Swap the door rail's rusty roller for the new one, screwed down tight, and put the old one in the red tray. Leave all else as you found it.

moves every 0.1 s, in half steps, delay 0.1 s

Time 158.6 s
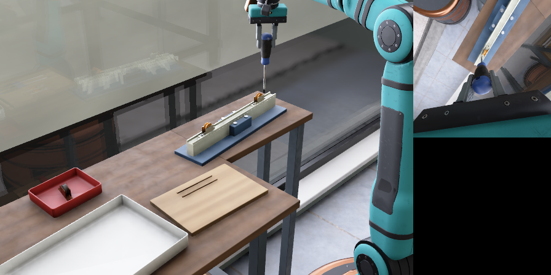C530 R543645636500600503400500497033

R477466361516522499500
R475480346516526499500
R473490343519526500500
R468496343520528497500
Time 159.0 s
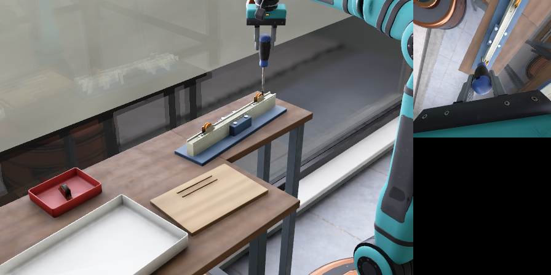C530 R538641612502599513401500511033

R466500344520528497500
R465502345520530497500
R464504348518530496500
R462504352520530495500
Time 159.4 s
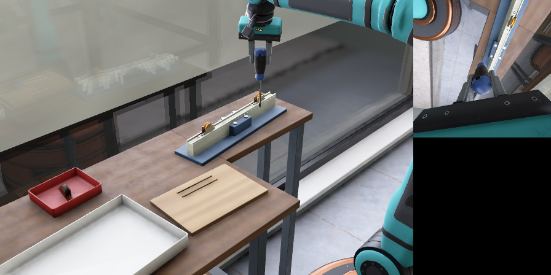C530 R532641587507597524404500528033

R459506358519530493500
R456506362519530493500
R455508363516530492500
R451508361517532489500
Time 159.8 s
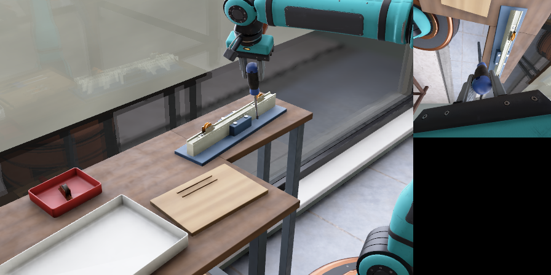C530 R525643564516593534410500544033

R450510359517532489500
R446516357516532488500
R445522355515532486500
R443536356515532486500
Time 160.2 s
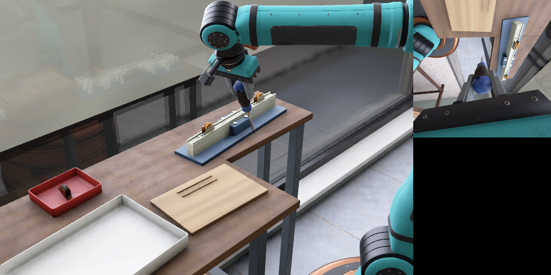C530 R517645541528588539420499560033

R444548361514530484500
R450570378512528485500
R456588400510524486500
R468594433507520489500
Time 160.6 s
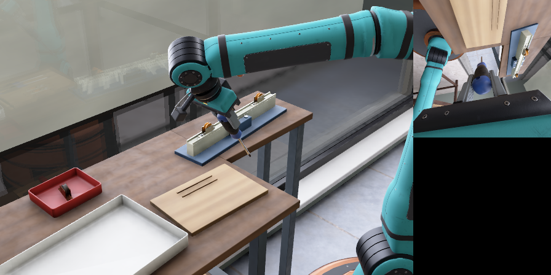C530 R509653522540582541429500571033

R478590462505516492500
R482582478
R478576480
R470568474
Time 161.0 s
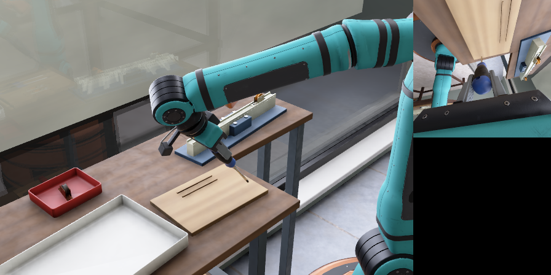C530 R504670514547579539435500576033

R463564467
R462568465
R463570467
R468572471
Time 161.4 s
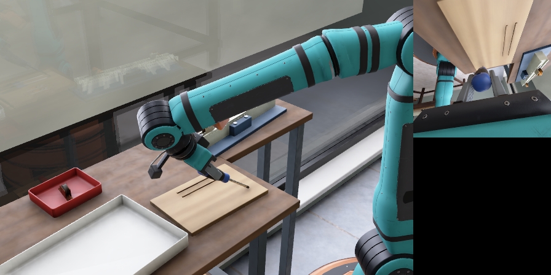C530 R497681509547579540435500576033

R471574473
R477572479
R482570483498500501500
R488562489
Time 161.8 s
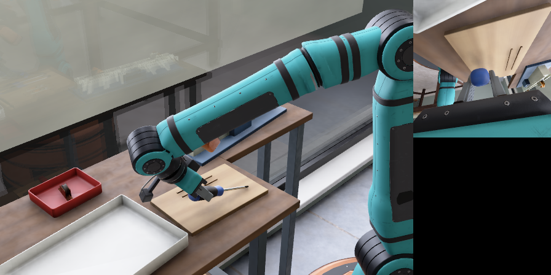C530 R493692505548578540435500576031

R495552492
R498532497
R501516497498500504523
hold
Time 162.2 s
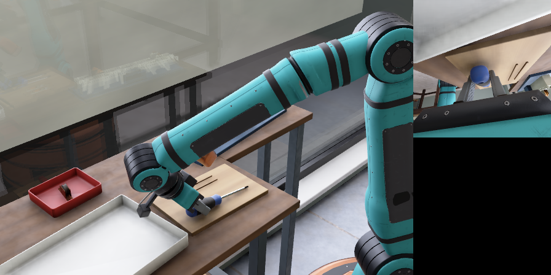C530 R492700504548578540436501576032

hold
hold
R502498499500500500500
hold
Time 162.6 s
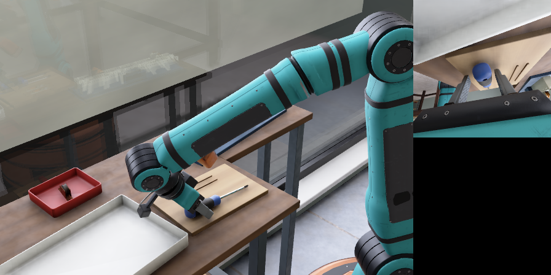C530 R492701504547579539436501576055

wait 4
R503496501
hold
hold
hold
R503478501
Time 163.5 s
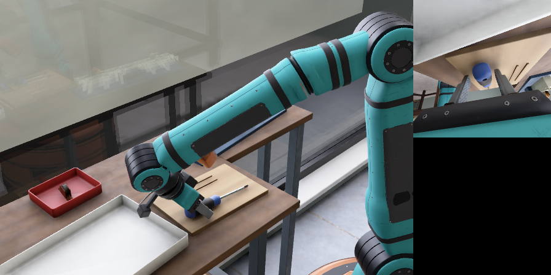C530 R492701504548579539436501576055

R502454499498500504540
R494422494488500515540
R487396487474500530540
R475382478460500549530
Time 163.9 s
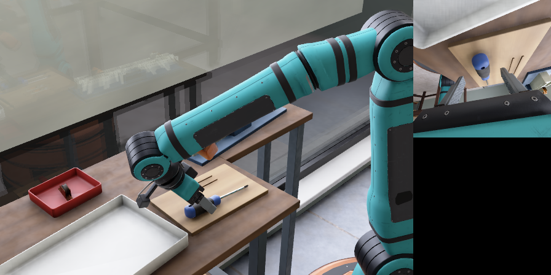C530 R491691503542584535436501576098

R469376472449500562500
R468384471449500562500
R471396473457500555500
R478420480468500539500
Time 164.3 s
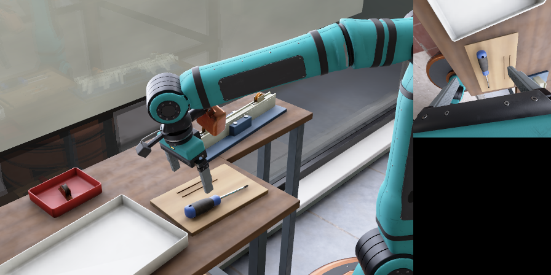C530 R486672499512599509435500576110

R485444488478500525500
R494468494490500514500
hold
hold
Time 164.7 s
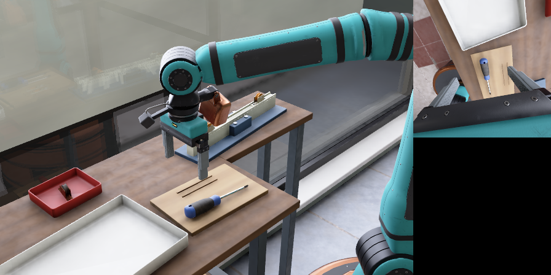C530 R483665497500600500435500576110

R502498499
hold
hold
hold
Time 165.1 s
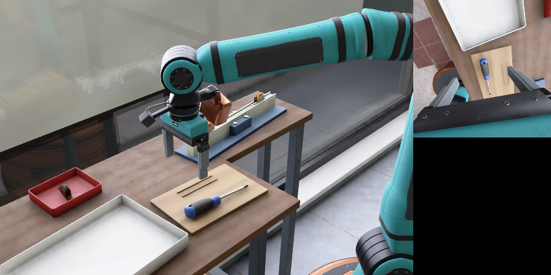C530 R483665497500600500435500576110

hold
hold
hold
hold
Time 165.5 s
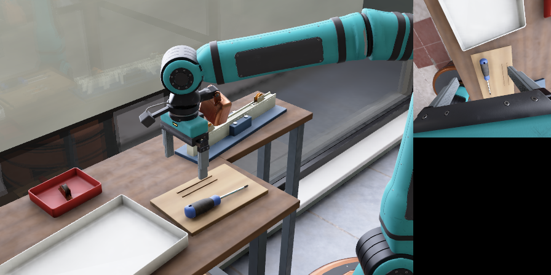C530 R483665497500600500435500576110

done
